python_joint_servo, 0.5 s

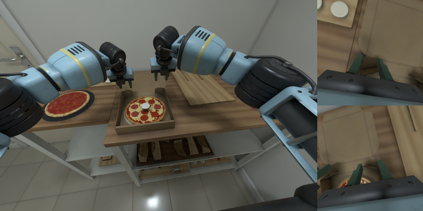R joints 126 13 -83 61 -108 82 48, 716 -91 101, 43 1 -90, 1 -100 0, 44. L joints 125 11 -91 53 -103 75 45, 740 105 53, 41 1 -91, 1 -100 0, 44. Torso joints 352. Base. Camera 216 -11 378, 72 -9 -69, -13 -99 0
right.servo_j([2.208, 0.227, -1.457, 1.063, -1.878, 1.434, 0.830])
right.gripper.move(0.044)
left.servo_j([2.188, 0.193, -1.589, 0.921, -1.799, 1.305, 0.777])
left.gripper.move(0.044)
torso.move(0.352)
base.move(0.000, 0.000, 0.000)

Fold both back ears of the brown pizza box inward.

right.servo_j([2.227, 0.224, -1.489, 1.051, -1.850, 1.416, 0.828])
left.servo_j([2.207, 0.344, -1.673, 1.295, -1.879, 1.258, 1.034])
left.gripper.move(0.041)
torso.move(0.349)
